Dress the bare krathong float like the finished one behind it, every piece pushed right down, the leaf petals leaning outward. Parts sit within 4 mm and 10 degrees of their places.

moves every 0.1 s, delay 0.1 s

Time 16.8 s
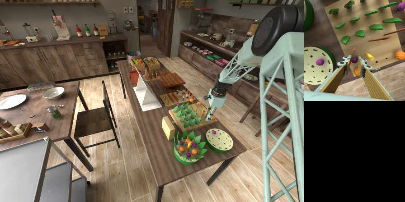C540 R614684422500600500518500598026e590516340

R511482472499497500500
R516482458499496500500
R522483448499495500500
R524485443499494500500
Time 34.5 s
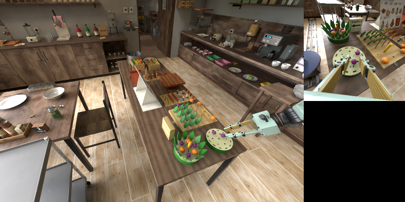C540 R633677379431570516522499598041e648526314

R490488501493498468500
R489488502492498465500
R489489503492498466500
R490489503493499470500
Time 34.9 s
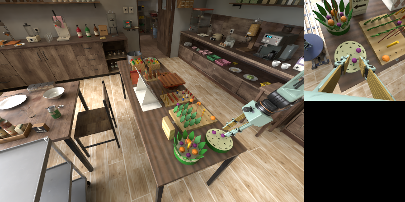C540 R629673380467594508520499598041e623502313

R492491503494499474500
R492492503495499477500
R491493503495499480500
R491496503495499483500
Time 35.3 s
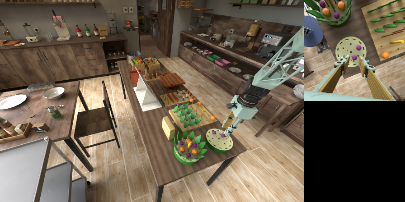C540 R625669381502600501519499598041e596489316

R493498503496499486500
R495501502497499489500
R498507500498500492500
R500515500499500495500
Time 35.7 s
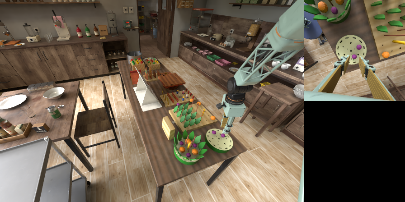C540 R623669381517598497518500598041e587489319

R502519500
R502518500
R502512499
R500506499
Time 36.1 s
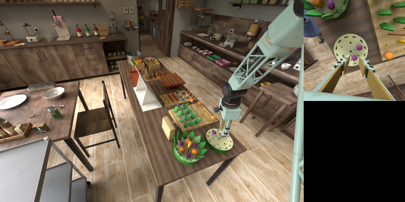C540 R624676381519598497518500598041e588494323

R500503500
hold
hold
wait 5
R501510500
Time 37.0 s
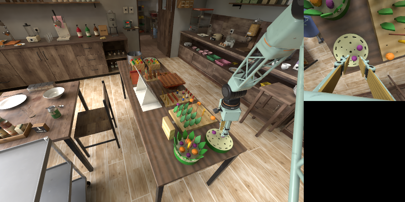C540 R624677381519598497518500598041e588494324

R503519500
R504524500
R503518499500500500484
R502511499
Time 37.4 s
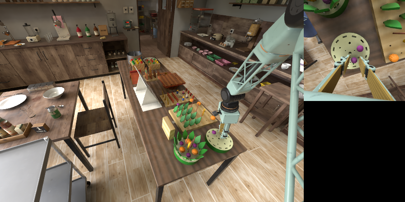C540 R625684381519598496518500598041e590500328

R501506500
hold
R500500500500500500497
R500500500
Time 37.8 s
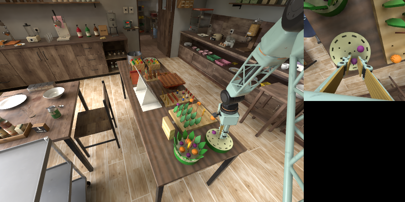C540 R625686381519598496518500598026e591500328

hold
hold
R500489500
R500479500
R500477500500500501500
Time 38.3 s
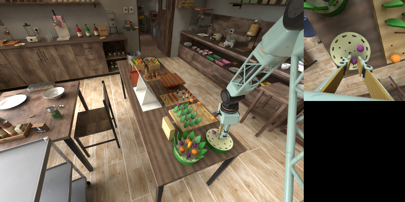C540 R625682381519598497518500598026e590498326

R500485500500500503500
R501492499500499508500
R503493498500499512500
R506496498501498515500
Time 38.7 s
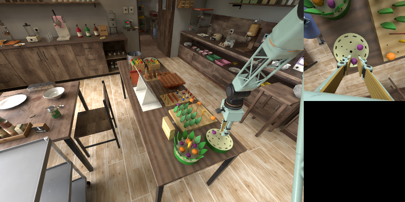C540 R626677381511599497517501599026e593495322

R506498498501498518500
R507498496501498521500
R508499497502498524500
R509499496503497529500
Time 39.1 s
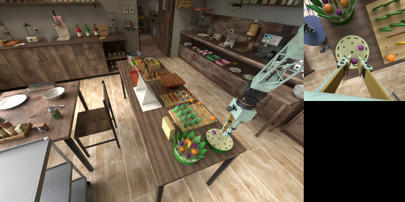C540 R628676379485599498513504599026e608498318

R510499495504497535500
R511500496505497538500
R511500496505497538500
R511500496505498536500
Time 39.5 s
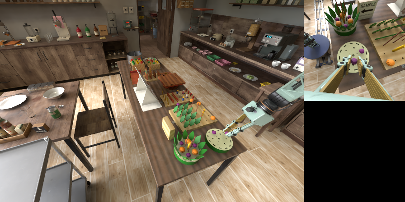C540 R632675378442582500506504600026e634516317

R511501495505499534500
R510503495505499530500
R507507496505499524500
R503510498503500517500
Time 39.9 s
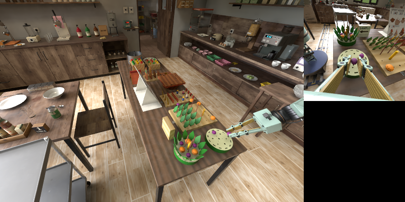C540 R636675376418557502502501600026e650535318

R501512498
R500512499501501504500
R499508500
R500505500
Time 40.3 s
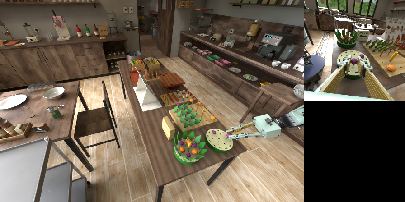C540 R636680376412547503503499600026e658550319

hold
hold
hold
hold
hold
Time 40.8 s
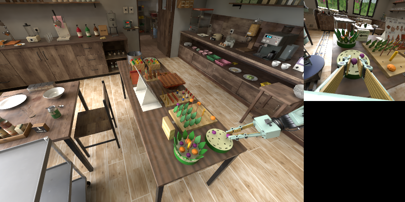C540 R636680376412547503503498600026e658550319

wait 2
R500503500
R500506500
R500509500
R500509500
R500510500
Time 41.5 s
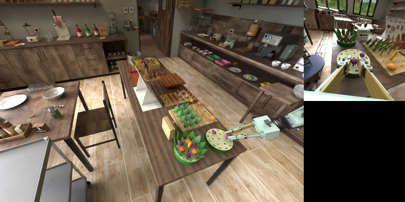C540 R636683376412547503503498600026e658553319

R500510500
R500508500
R500505500
R500503500
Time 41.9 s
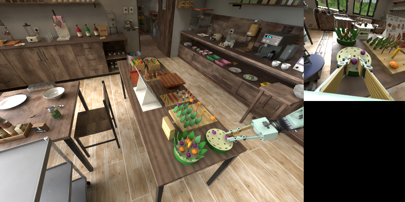C540 R636686376412547503503498600026e659555320

hold
hold
R500501500500500500509
hold
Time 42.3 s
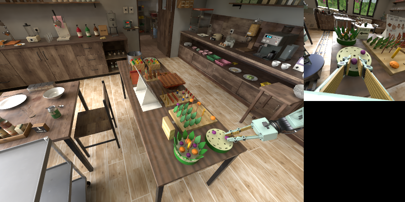C540 R636687376412547503503498600028e659556320

hold
hold
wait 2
R502489499
R505477500
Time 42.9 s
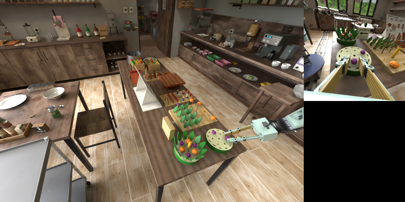C540 R636687376411546503503498600035e659556320

R506468501499500498500
R503467505497501497506
R492465515494502495500
R482464527492504493500
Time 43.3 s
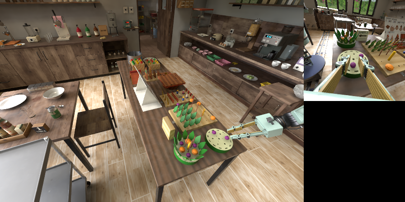C540 R638674377413549503505501600037e655543318

R471465539490506490500
R466467544488508488500
R462470548487510486500
R460475550487511485500
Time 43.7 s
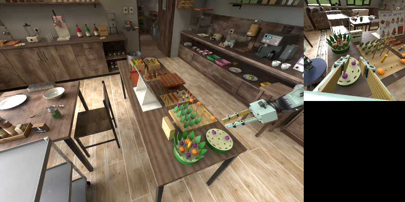C540 R626660393421562502515515598042e636526323

R459480551487513484500
R459484552487514483500
R458488552488516483500
R458492553489517482500
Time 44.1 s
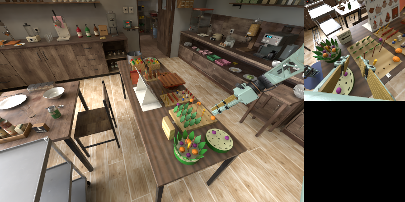C540 R609652414438578501536528589042e614516331

R457497553491518482500
R458500554492518482500
R458506553493518482500
R458511554494519482500
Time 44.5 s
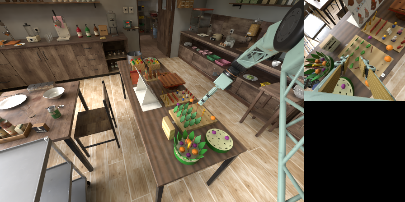C540 R592651435459591500563529572042e591516340

R458517553496519482500
R460522552497518483500
R461530549498516484500
R464537546499515485500
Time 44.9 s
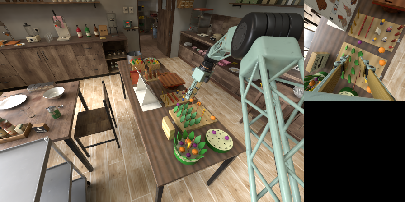C540 R577656454479598499582518554042e576525349

R470542538501514487500
R478544530502511490500
R488543518502507493500
R496538508502504496500
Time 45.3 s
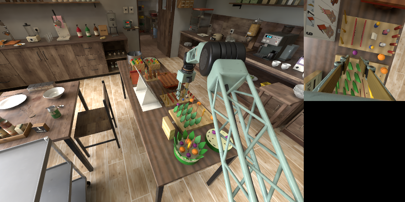C540 R564673471498600498593503535042e559550362

R501529501
R502520499
R501511500
R501506500
